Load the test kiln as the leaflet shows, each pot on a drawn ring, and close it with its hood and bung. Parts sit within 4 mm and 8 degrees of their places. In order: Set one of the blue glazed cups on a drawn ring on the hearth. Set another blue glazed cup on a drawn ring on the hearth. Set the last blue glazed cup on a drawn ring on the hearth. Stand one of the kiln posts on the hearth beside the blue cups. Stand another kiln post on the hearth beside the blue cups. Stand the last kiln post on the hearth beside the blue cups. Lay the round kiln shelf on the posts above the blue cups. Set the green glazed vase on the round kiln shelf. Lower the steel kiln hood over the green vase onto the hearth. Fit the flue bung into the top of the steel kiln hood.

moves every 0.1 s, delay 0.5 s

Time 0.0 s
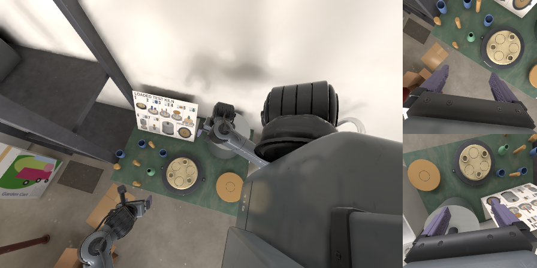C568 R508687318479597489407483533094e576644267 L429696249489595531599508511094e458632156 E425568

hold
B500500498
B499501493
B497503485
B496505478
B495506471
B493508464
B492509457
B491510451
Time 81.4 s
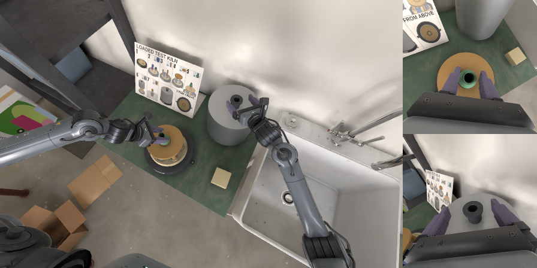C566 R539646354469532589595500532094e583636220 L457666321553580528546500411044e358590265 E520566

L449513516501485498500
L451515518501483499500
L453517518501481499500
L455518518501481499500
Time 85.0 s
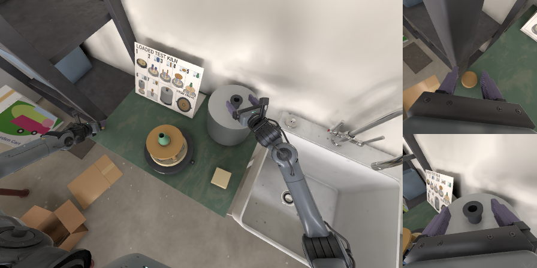C566 R539646354469532589595500532094e583636220 L353706359492574567599501512050e359598261 E520566

L502488501
L506476501501502500500
L516471503500507500500
L529472504500513499500
L534476505500516499500
L533481505500517500500
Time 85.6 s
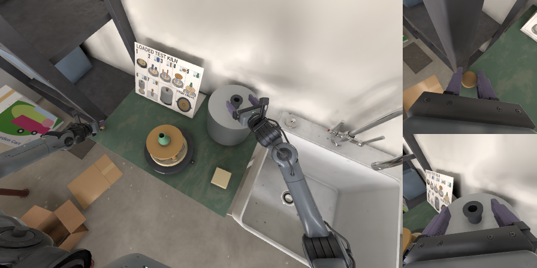C566 R539646354469532589595500532094e583636220 L353706359492574567599501512034e359598261 E520566

L531484504500517500500
L530486503500517500500
L530487503500517500500
L529488504500517500500
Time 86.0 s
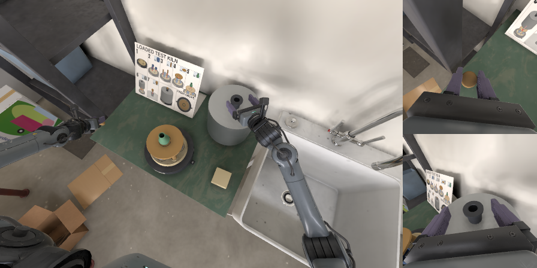C566 R539646354469532589595500532094e584636220 L360695360499573568600500501034e355588261 E520566

L530489503500517499500
L531490502500517499500
L532491503500517500500
L534491503500516500500
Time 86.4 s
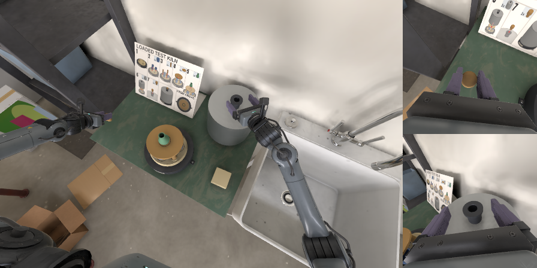C566 R539646354469532589595500532094e583636220 L374687361516574566597500475034e354583262 E520566

L537491504500516500500
L538493504500515500500
L533496503500511500500
L526499502499506500500
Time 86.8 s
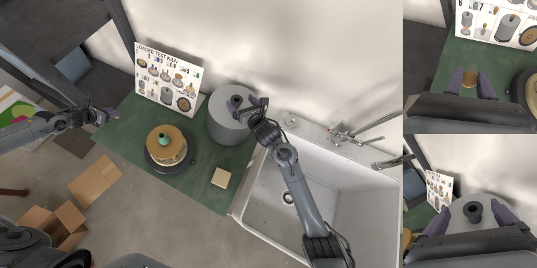C566 R539646354469532589595500532094e583636220 L390682363535573558585500448034e355584264 E520566

L514500501
L504500501500501500500
hold
hold
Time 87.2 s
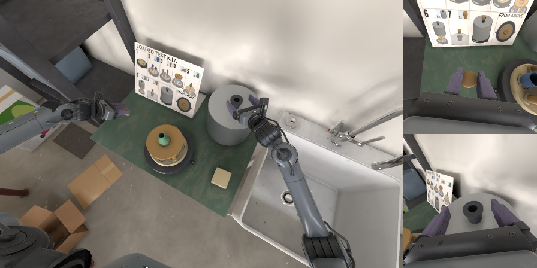C566 R539646354469532589595500532094e583636220 L404679364547573550573500431034e358587267 E520566

R500509505500500500484
R499518510
R497521512
R497521511
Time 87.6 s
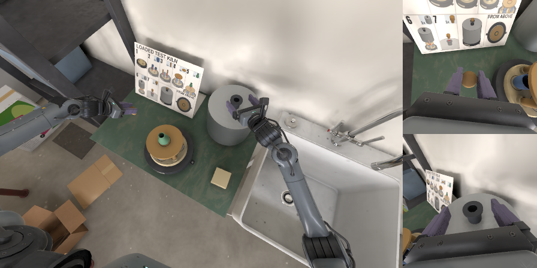C566 R539646354469532589595500532094e583636220 L411679365549574546568500427034e359590269 E520566

R498517509
R498511508
R498507505
R500505502
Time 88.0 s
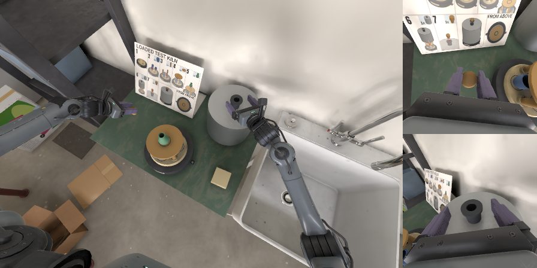C566 R538651357469532589595500532089e581636223 L411679365549574546568500427034e359590269 E520566

R501504500
R500503499
hold
hold
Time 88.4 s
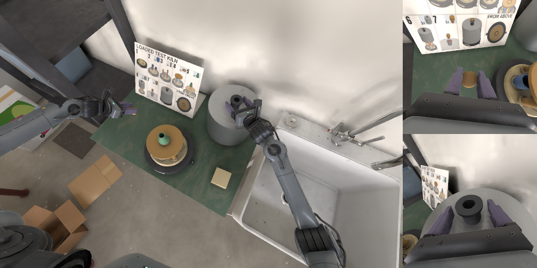C566 R537658361469532589595500533078e578636226 L411679365549574546568500427034e360590269 E520566

R501500501500500500460
R501500501500500500460
R500500500500500500460
hold
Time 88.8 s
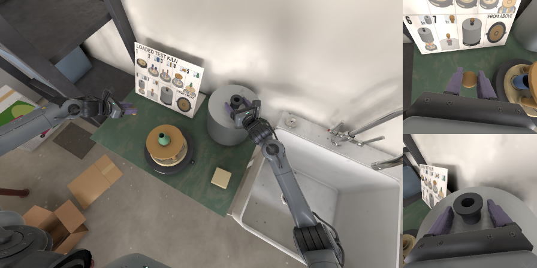C566 R537659361469532589595500532078e578636225 L411679365549574546568500427034e360590269 E520566

R500500500500500500460
R500500500500500500469
hold
hold
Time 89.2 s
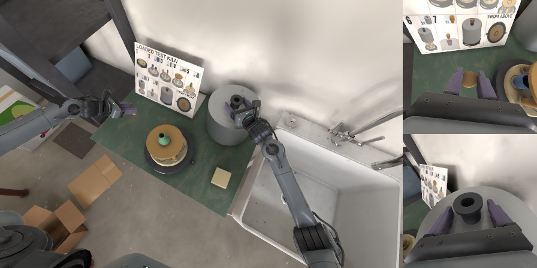C566 R537659361469532589595500532078e578636226 L411679365549574546568500427034e360590269 E520566

hold
hold
R499499500 L499498500
R499494500e498496500 L499494500e500492500
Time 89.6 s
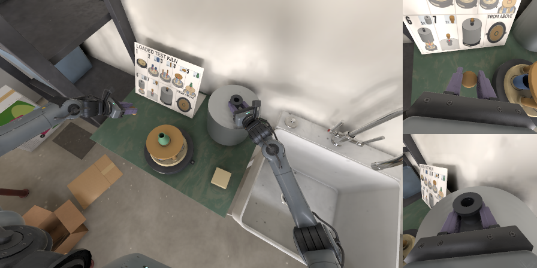C566 R537659361469533589595500532042e578636226 L411679365549574546568500427034e359590269 E520566

R499487500e498489499 L500488500e500486500
R499477501e499482500 L500482500e500482500
R500467503e501478500 L500477501e499478499
R502464504502500500500e502477500 L501473502e499476499
R501466502e503478499 L501475502e499477500
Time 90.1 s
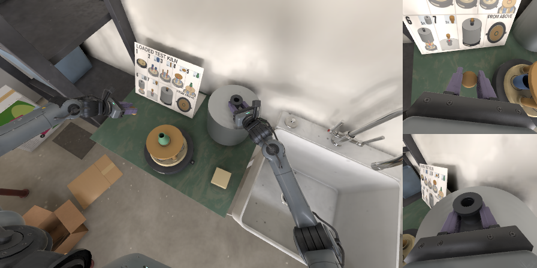C566 R537659361469533589594500533042e578635226 L411678365549574546568500427034e359589269 E520566

R501471501e502480499 L500479501e500479500
R500476501e500481499 L500481501e500481500
R501477502e500481499 L500481502e500481500
R500476501e501481499 L501480502e500480500
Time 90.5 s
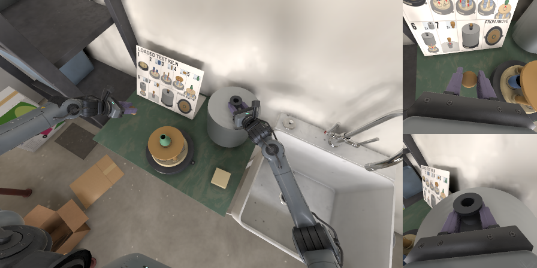C566 R537655362470534589595500532041e577631227 L411673367550574546568500427034e359584271 E520566

R500477501e501481499 L501481501e500481500
R501477501e500481499 L500481501e500481499
R501476501e500480499 L500479501e500480499
R501475501e501479499 L500479502e500479500
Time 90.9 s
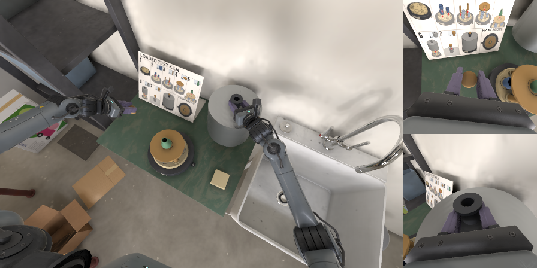C566 R541655363469534589594500533041e583632228 L415673366549574546569500427034e363585270 E520566

R500475501e501480499 L500479502e500479500
R500477501e500481499 L501480501e500481500
R500479501e500481499 L501481501e500482500
R501482501e500481499 L501485501e501483500
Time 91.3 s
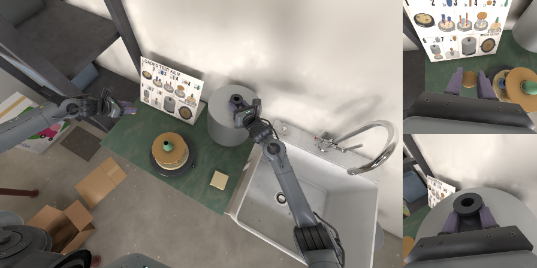C566 R539655360470533589595500532041e580633225 L413674364549574546568500427034e361586268 E520566

R501487501e499486499 L500490501e501488501
hold
hold
hold
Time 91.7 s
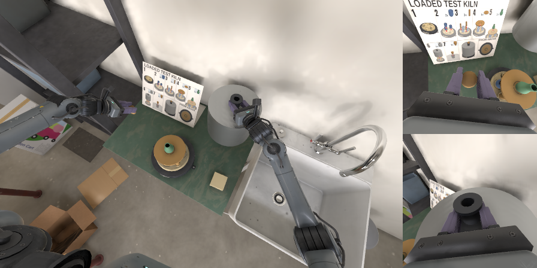C566 R538657357470533589595500532041e578633222 L411676361549574546568500427034e359587265 E520566

hold
R501494501502500500500
R500493500
R499489500
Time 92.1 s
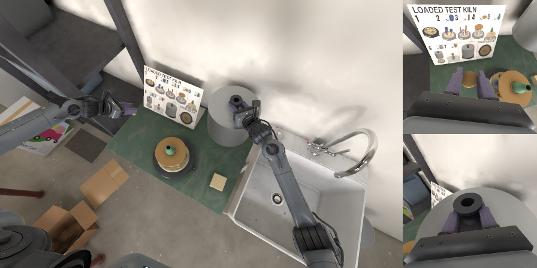C566 R542659360469533589595500533041e582635225 L415678364549574546568500427034e364589268 E520566

R496482499
R490476497502499501500
R482475493502498501500
R474475489502497501500
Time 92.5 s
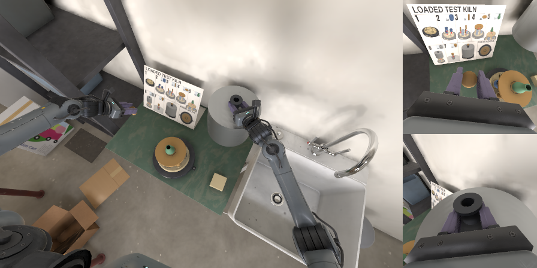C566 R542658360469533589595500533041e582635225 L415678364549574546568500427034e364589268 E520566

R468475486502497501500
R463476485502497501500
R460479484502496501500e488506497
R458481482503495501500e486507497
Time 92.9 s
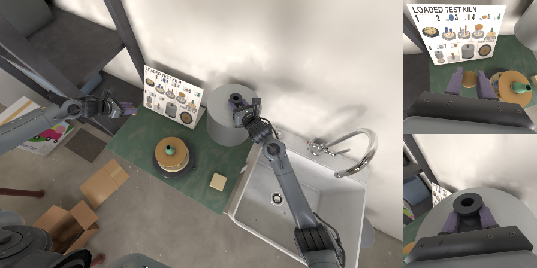C566 R539653359469534589595500533041e583635224 L415678364549574546568500427034e364589268 E520566

R457484481502495501500
R457486481501495501500
R457487481501495501500
R457489482502496501500 L500499502
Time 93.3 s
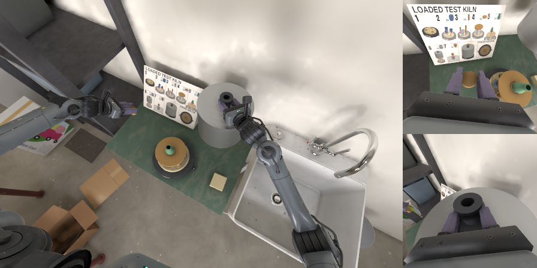C566 R526644353466534588593500536041e581636223 L415678364549574546568500427034e364589268 E520566

R457492481502495501500e482506499
R457494480500495501500
R457496480500495501500
R457498481502496501500
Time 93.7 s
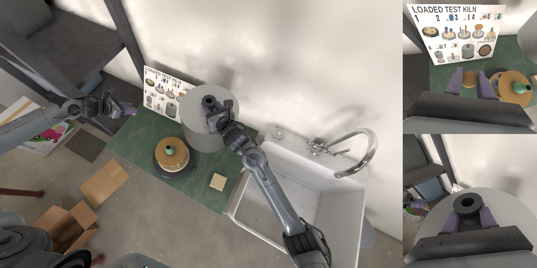C566 R507639344460534585591500542041e575639223 L415678364549574546568500427034e364589268 E520566

R457503481501496501500e492498507
R460508481500496501500e492497508
R465510484500496500500e494496509
R471515486e496495509
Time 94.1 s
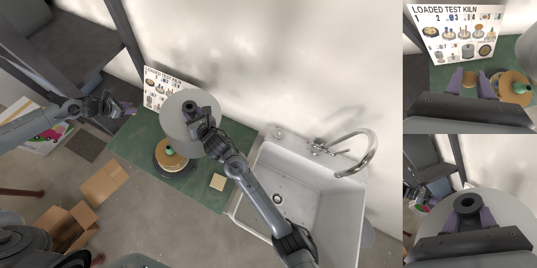C566 R486637334455534582588500548041e566641223 L415678364549574546568500427034e364589268 E520566

R478516489500498500500
R486517493500498500500
R491516496500498500500
R496513498
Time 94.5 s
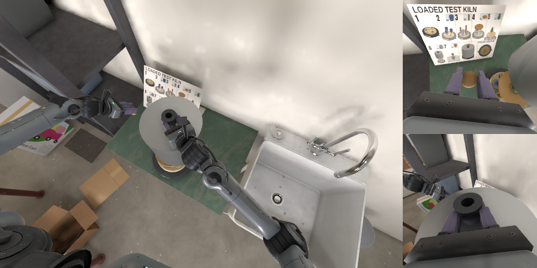C566 R469639327450532580585500553041e563641224 L415678364549574546568500427034e364589268 E520566

R499508500
hold
R500497500
hold
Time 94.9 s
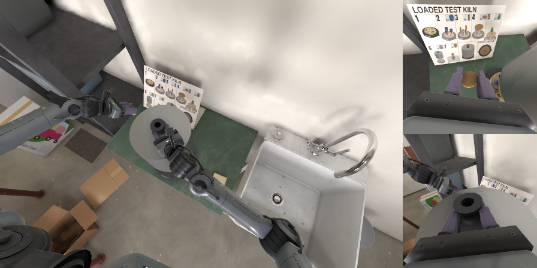C566 R458649322447532578583500556041e560641226 L415678364549574546568500427034e364589268 E520566

hold
hold
hold
R500496502
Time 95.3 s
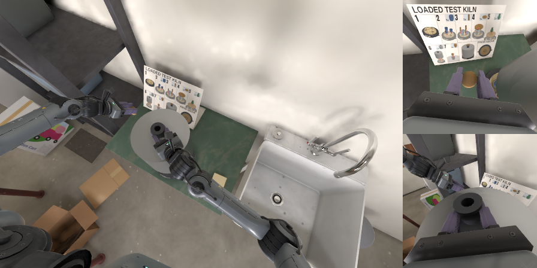C566 R458654321447533578583500556041e559641225 L415678364549574546568500427034e364589268 E520566

hold
hold
hold
R500504501502500501500
R500512501
